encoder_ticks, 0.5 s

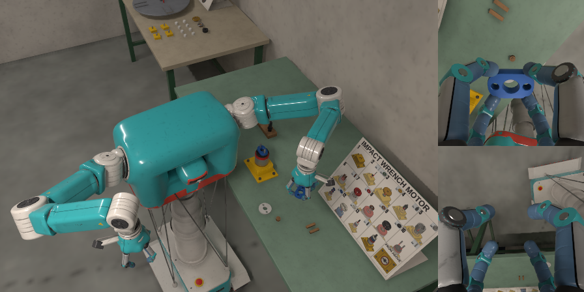R joints 104 78 -66 104 118 -108 -70, 397 -303 333, 0 0 -100, -56 83 0, 51, tips 0 -32 123, 33 0 123, 0 32 123, -33 0 123. L joints 93 76 -68 114 -71 95 42, 404 278 229, 0 0 -100, 95 -32 0, 41, tips 0 27 123, 27 0 123, 0 -27 123, -27 0 123. Torso joints 403. Base. Camera 968 -356 1329, -60 33 -73, 50 86 -2
3235,2940,1295,3236,3389,824,1257,51,0,-32,123,33,0,123,0,32,123,-33,0,123,3106,2912,1270,3348,1240,3133,2521,41,0,27,123,27,0,123,0,-27,123,-27,0,123,403,0,0,2048

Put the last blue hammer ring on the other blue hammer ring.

3235,2940,1295,3237,3389,824,1258,51,0,-32,123,32,0,123,0,32,123,-32,0,123,3129,2736,1236,3373,1202,3079,2859,26,0,17,119,11,0,117,0,-13,117,-13,0,118,404,0,0,2048
